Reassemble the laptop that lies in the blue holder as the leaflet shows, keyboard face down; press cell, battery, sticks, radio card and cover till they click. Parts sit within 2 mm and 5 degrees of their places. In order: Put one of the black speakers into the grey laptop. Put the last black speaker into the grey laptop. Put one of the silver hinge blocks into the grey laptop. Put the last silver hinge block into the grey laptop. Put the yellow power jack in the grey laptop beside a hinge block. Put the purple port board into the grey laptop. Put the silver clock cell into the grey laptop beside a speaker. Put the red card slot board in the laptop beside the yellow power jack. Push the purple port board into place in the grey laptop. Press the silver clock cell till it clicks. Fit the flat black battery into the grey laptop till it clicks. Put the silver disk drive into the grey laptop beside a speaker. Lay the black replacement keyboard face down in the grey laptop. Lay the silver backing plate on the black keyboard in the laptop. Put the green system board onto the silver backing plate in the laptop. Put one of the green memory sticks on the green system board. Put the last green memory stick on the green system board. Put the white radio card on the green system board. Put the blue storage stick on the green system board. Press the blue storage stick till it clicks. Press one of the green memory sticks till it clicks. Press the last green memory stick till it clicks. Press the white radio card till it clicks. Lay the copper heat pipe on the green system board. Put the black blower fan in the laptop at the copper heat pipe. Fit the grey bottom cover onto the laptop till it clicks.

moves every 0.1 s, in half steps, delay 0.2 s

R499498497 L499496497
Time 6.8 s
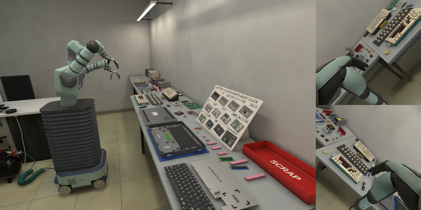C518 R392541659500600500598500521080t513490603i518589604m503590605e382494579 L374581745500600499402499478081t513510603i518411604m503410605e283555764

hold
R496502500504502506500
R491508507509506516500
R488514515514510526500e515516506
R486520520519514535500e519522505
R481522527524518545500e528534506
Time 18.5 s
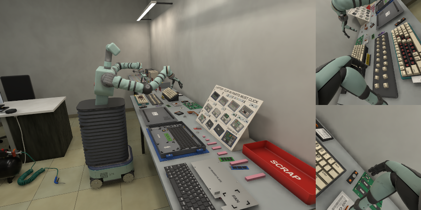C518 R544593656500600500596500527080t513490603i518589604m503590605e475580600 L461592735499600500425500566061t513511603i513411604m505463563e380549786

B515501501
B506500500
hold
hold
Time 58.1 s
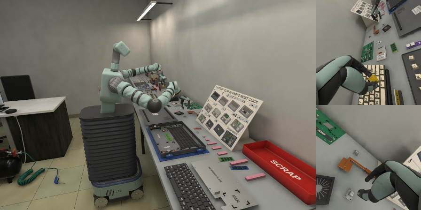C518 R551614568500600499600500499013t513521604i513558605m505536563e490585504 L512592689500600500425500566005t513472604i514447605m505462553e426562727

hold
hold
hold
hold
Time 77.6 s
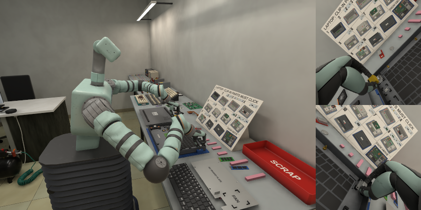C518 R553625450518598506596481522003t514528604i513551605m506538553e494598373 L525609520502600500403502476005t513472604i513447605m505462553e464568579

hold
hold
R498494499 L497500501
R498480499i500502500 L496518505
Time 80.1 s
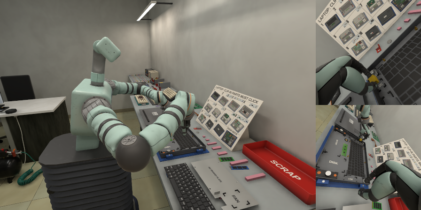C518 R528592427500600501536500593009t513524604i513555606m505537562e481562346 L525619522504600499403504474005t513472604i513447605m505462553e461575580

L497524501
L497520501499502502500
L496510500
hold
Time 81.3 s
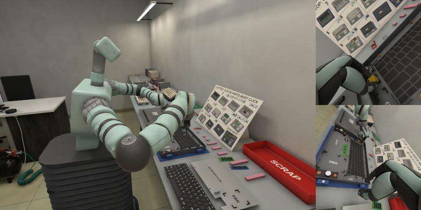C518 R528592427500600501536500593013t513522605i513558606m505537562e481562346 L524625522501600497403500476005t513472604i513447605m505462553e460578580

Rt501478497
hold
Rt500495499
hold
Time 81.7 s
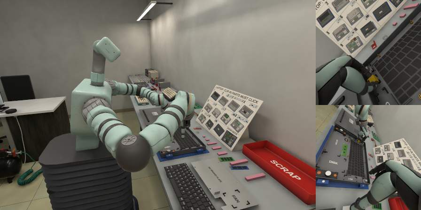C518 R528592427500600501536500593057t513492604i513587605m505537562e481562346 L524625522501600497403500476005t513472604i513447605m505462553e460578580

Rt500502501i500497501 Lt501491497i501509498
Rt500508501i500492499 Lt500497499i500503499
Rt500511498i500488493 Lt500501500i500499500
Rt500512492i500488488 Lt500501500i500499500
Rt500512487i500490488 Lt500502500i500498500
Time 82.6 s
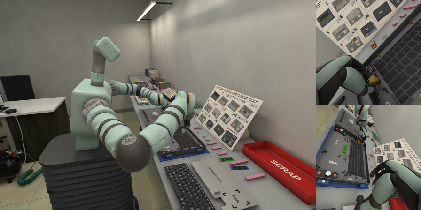C518 R528592427500600501536500593029t513510592i513566592m505537562e481562346 L524625522501600497403500476010t513475604i513444605m505462553e460578580

Rt500502499i500498499m500500499 Lt500503500i500499500m500500505
Rt500499500i500498500m500499500 Lm500500503
Rt500502500i500498500 Lm500500502
Rt500501500i500498500 Lm500500502
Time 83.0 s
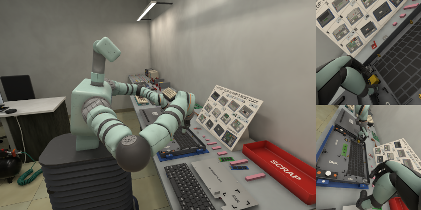C518 R528592427500600501536500593021t513516590i514563591m505537562e481562346 L524625522501600497403500476012t513478604i513443605m505463557e460578580

Rt501505499i501495499m500500498
R499498502t500501500i500499500m500501500 L498494499m500500502
R506504517500504500500i500501501m500500501 L500480500m500500502
R514512537500506500500 L498464506
R524520560498508499500 L493456529m500500502
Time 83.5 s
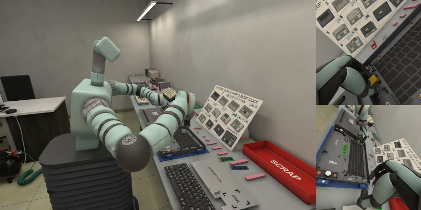C518 R529592427500600501537500593016t514519590i514559591m505537561e483564347 L524624522501600497403500476013t513479604i513442605m505463560e460577580

R534526581498510499500e569550567 L487456557
R539532594501512498500e570554582 L480462588
R541536601501514498500e564550590 L475472612
R542536605501516498500e560544597 L473484622502500501500
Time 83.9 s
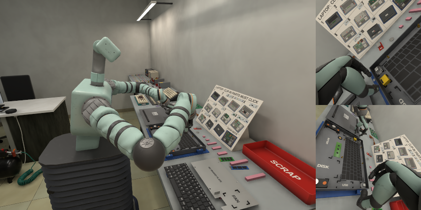C518 R534597439499600500542501591017t513518590i514560592m505536563e492570356 L523616528501600497403500476013t513479604i513442605m505463562e456572585

R544536604501514498500e551540603 L473494622
R544536604501514498500 L473498622
R545536602501516496500 L474496621
R543538602501516496500 L474496621502498501500
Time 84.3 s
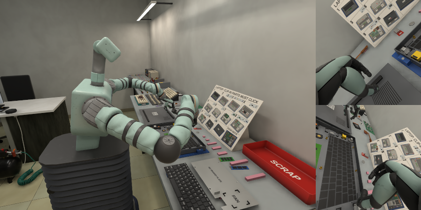C518 R544606462499600500551501586017t513518590i514560592m505536563e505580376 L518613554501600498403500476013t513479604i513442605m505463562e436563596

R544538600501514498500 L473498622
R541534590501512498500 L474496621
R534528579501512496500 L474496621
R526522557501510496500 L475496619502500501500
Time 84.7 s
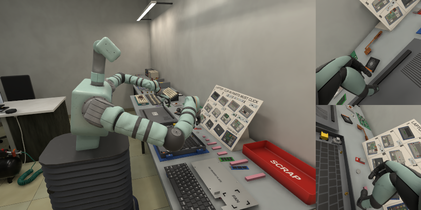C518 R554615485499600499560501580017t513518590i514560592m505536563e511584400 L512613582500600498403500476013t513479604i513442605m505463562e419554599

R516514536 L475498619
R507504515501502498500 L473506618
R501500503 L474514614504500501500
L478522603
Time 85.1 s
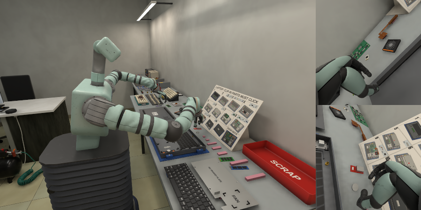C518 R560620500500600499565501576017t513518590i514560592m505536563e511584417 L506613613500600498403500475013t513479604i513442605m505463562e412550599

L480530587
L485528563
L490520539
L494510517
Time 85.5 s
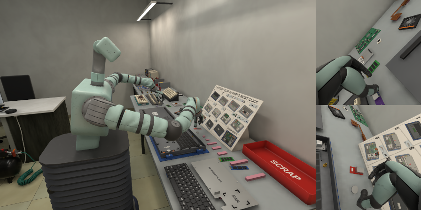C518 R561621500500600499565501576017t513518590i514560592m505536563e511584417 L501619635500600499403500475013t513479604i513442605m505463562e415557600

hold
hold
hold
L499496497
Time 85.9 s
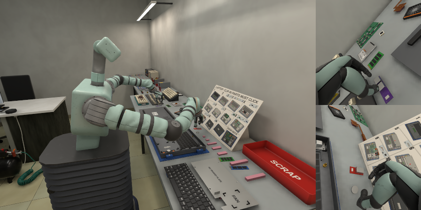C518 R561621500500600499565501576017t513518590i514560592m505536563e511584417 L500622639500600499403499475013t513479604i513442605m505463562e416559600

hold
R498496495
hold
hold
hold
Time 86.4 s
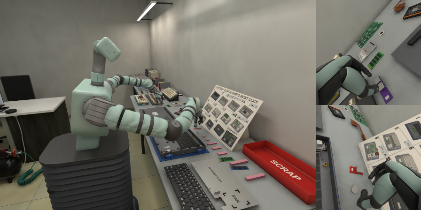C518 R561621500500600499565501576017t513518590i514560592m505536563e511584417 L500622639500600499403500475013t513479604i513442605m505463562e416559600

L501506498t500507500i500493500
L503516499t500508500
L503522499503498499500
L501524498e513512499
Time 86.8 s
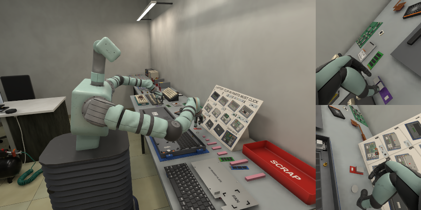C518 R560621500500600499565501576017t513518590i514560592m505536563e511584417 L501624639500600499403499475021t512483604i513437605m505463562e416561600

L499522497
L499514497
L499506497
hold
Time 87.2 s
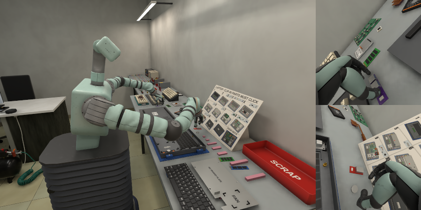C518 R560621500500600499565500576017t513518590i514560592m505536563e511584417 L501629639500600500403500475025t512487604i513435605m505463562e418563600

hold
Lt500497500i500502500
Lt500495500i500504500
hold
Li500504500
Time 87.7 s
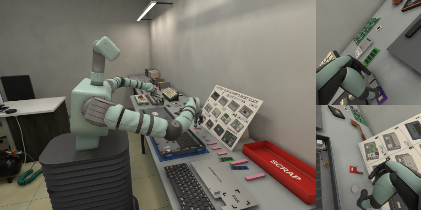C518 R560621499500600499565500576017t513518590i514560592m505536563e511584417 L501629639500600500403500474024t512486604i513436605m505463562e418563600

Lt500496500i500504500
L499500497t500496500i500504500
Lt500499500i500499500
Lt501496499i501504499m500500499
Lt501491498i501509498m500500497
Lt501487498i501513497
Lt501487498m500500497
Lt501487498m500500497
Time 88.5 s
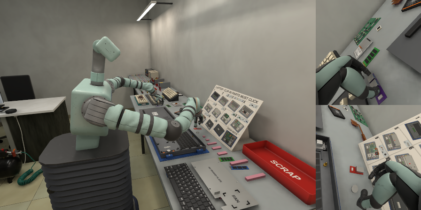C518 R560621500500600499565501576017t513518590i514560592m505536563e511584417 L501629639500600500403500474018t513483604i513441605m505463561e418563600

Li502512497
Lm500500497
R498496495 L499496497
R493490480 L498480493
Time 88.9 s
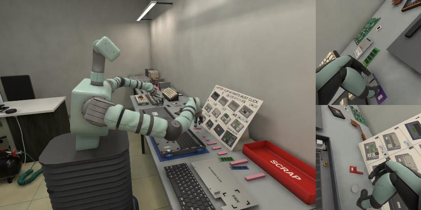C518 R560621499500600499565500576017t513518590i514560592m505536563e511584417 L501629639500600500403500474017t513482604i513442605m505463557e418563600

R486484458500496500500 L501458485m500500498
R479474430502492501500 L505438459
R472468410502490501500 L508430428
R467464396500490500500 L512438404501502498500m500499498
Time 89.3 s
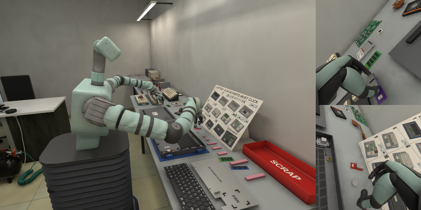C518 R558618491500600500563500577017t513518590i514560592m505536563e511585407 L502622635500600500403500475017t513482604i513442605m505463554e415557600

R465462389500488500500 L517452387
R464462386499486502500 L519474377
R464464386499488502500 L520490373498500499500
R464464386499488502500 L521496371499500497500
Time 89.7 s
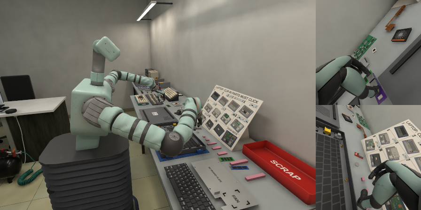C518 R552611470501600500557499582017t513518590i514560592m505536563e508583389 L505612615501600501403501475018t513482604i513442605m505462553e412549599

R464462386499488502500 L521496371
R464462386499488502500e444468411 L521496371
R466462387501486503500 L521496371499500497500
R466462387501486503500 L520498373
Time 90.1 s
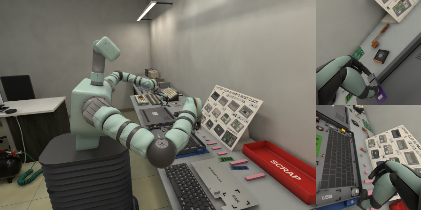C518 R543603442501600500549499587017t513518590i514560592m505536563e495575360 L511612583502600502403502475018t513482604i513442605m505462552e418553599

R465462389499488502500 L520496373e581542483
R467466396499490502500 L520498373498500499500e588540477
R470470410499490502500 L520498373
R478476434499492502500 L519498375499500497500
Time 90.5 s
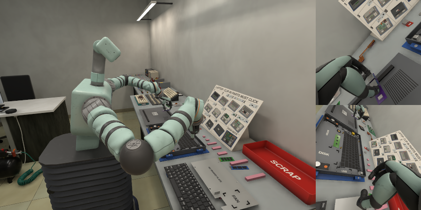C518 R537596421501600501541499591017t513518590i514560592m505536563e483566347 L516612558503600501403503475018t513482604i513442605m505462552e430560598

R487482455 L519498375
R492490476500498500500 L519498375
L519496375
L519496375501500498500
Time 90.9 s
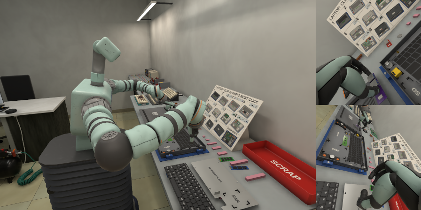C518 R533592408500600501537499593017t513518590i514560592m505536563e471557340 L521612530504600501403504475018t513482604i513442605m505462552e452569588

L517498374
L517498374499500497500
L517496374
L517496376499502497500
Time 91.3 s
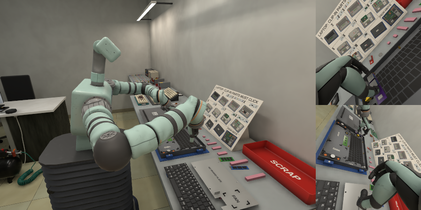C518 R533592408500600501537499593017t513518590i514560592m505536563e470556340 L526612501504600502403505475018t513482604i513442605m505462552e473572568

L519498377
L519502377499500497500
L518508379
L516516389
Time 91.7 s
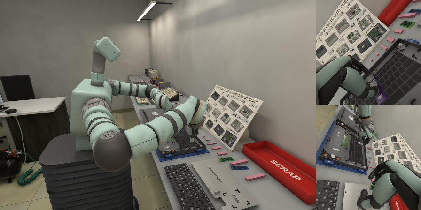C518 R533592407500600501537499593017t513518590i514560592m505536563e470556340 L531612473505600502403506475018t513482604i513442605m505462552e485572542

L514522405
L511520431497502497500
L506516455
L503508480
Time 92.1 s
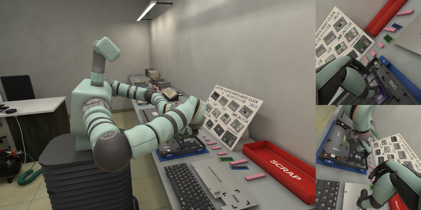C518 R533592407500600501537499593017t513518590i514560592m505536563e470556340 L535617448506600503403507475018t513482604i513442605m505462552e486574513

hold
L499498504
hold
hold
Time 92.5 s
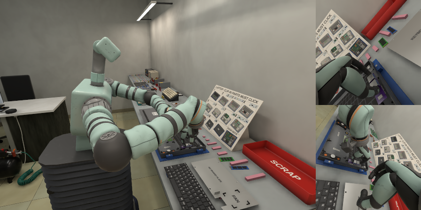C518 R533592408500600501537499593017t513518590i514560592m505536563e470556340 L536619445507600502403507476018t513482604i513442605m505462552e485574510

hold
R496496500
R495496502 L499496504
hold
L497496503
hold
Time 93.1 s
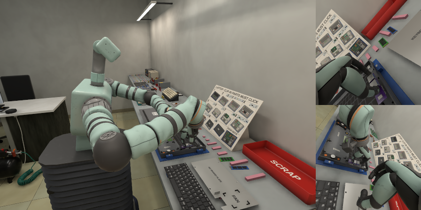C518 R533592408500600501537499593017t513518590i514560592m505536563e470556340 L536619445507600502403507476018t513482604i513442605m505462552e486574510

hold
L497514503499496502500t502487497i501512497e498500493
L497530503499494504500e497498490
L496524500e499496491
L494514500e502494494
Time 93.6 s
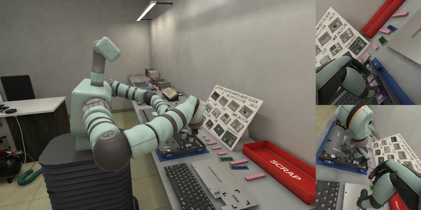C518 R533592408500600501537499593017t513518590i514560592m505536563e470556340 L536622446506600501404506474018t513482604i513442605m505462552e485574510

hold
hold
hold
hold
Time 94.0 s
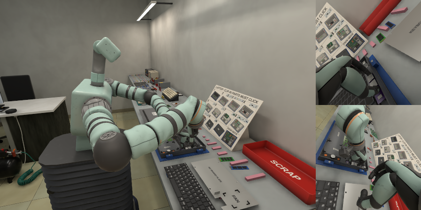C518 R533592408500600501537499593017t513518590i514560592m505536563e470556340 L535625445505600501404505473017t513482604i513441605m505462552e486573510

hold
L497494501
L497490501
L497490501497500501500
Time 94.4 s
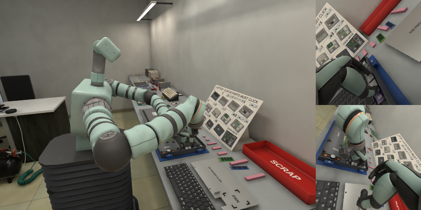C518 R533592408500600501537499593017t513518590i514560592m505536563e470556340 L535625445505600501404505473017t513482604i513441605m505462552e486573510

L497492501495498502500
L497498503495498502500
L497502503
hold
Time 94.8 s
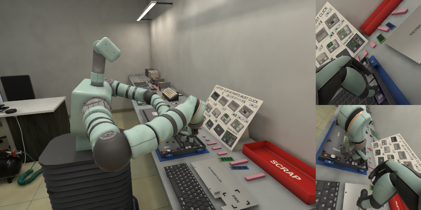C518 R533592408500600501537499593017t513518590i514560592m505536563e470556340 L535624445504600499404503472017t513482604i513441605m505462552e486573510

L497498501
hold
hold
L497494501
L497492501
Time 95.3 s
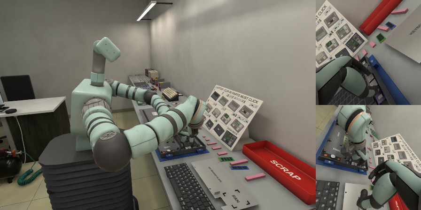C518 R533592408500600501537499593017t513518590i514560592m505536563e470556340 L535624445504600498404503472017t513482604i513441605m505462552e486573510

L497492501498502499500
hold
L496498500498502499500t500488498
L496502500
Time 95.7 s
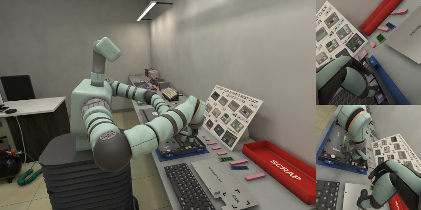C518 R533592408500600501537499593017t513518590i514560592m505536563e470556340 L535624445504600498404503473017t513482604i513441605m505462552e486573511

hold
hold
hold
Lt500494499i501507499
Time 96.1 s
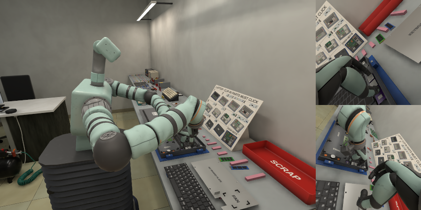C518 R533592408500600501537499593017t513518590i514560592m505536563e470556340 L535624445504600497404503474018t513482604i513441605m505462552e486574511

Lt501500500i500501500
Lt500501500i500499500
Lt500502500i500499500
Lt500502500i500498500
